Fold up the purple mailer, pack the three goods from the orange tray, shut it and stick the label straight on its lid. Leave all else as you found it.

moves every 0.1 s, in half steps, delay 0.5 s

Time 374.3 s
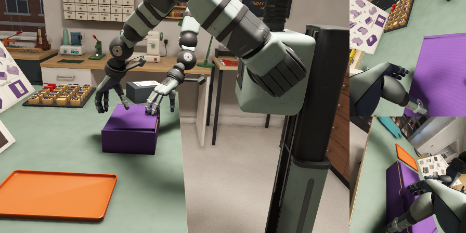C520 R493590496489599494433488427081t513489603i518589604m504590605r490590602e523482546 L456577476521597489584476452076t513506604i517418606m503416605r489417602e509486426

R500510500 L527482376514526516500t500489500i500511500m500512500r500512500
R502510500m501500500 L522490384512524514500t500490500i500511500m500511500r500512500
L512496427509516509500t500490500i500512500m500511500r500511500
L503500474t500490500m500511500r500510500
Rm502500501 Lt500490500i500506500m500505500r500505500
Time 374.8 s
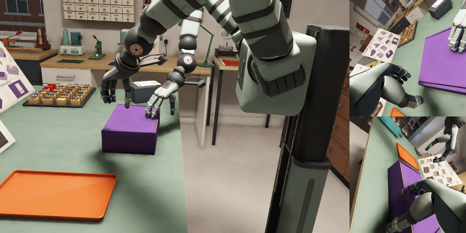C520 R493593495489599493433487427081t513489603i517589604m503589605r490590602e520484547 L466565446496600504573505432043t513489605i517434606m503433605r489433602e531484385

L499498504t500496500i500504500m500505500r500503500
Lt500496500m500502500
Rm501500502 Lt500494498i500505499m500504499r500501500
Lt500498500i500501500m500501500
hold
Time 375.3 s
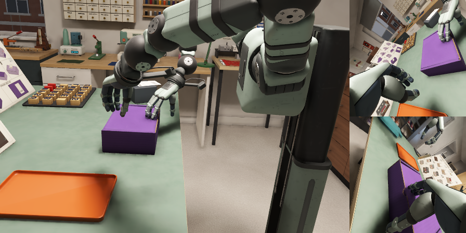C520 R493593495488599493433486427081t513489603i517589604m503589604r490590602e520485548 L469564430490599511564515425014t513475605i517448606m503449605r489449602e542494369

hold
hold
hold
hold
hold
hold
